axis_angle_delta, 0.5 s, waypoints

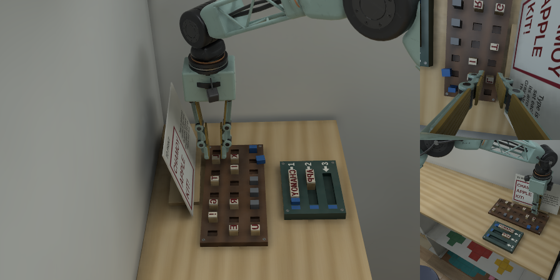R 719 738 948, -1 -1 -100, 0 100 -1, 29. Base. Camera -440 648 1850, 80 7 -60, 4 -100 -6

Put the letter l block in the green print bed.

position: -0.1 0.1 -2.3; rotation: 0.89 -0.45 0.02 0.4
base: 0.0 0.0 0.0
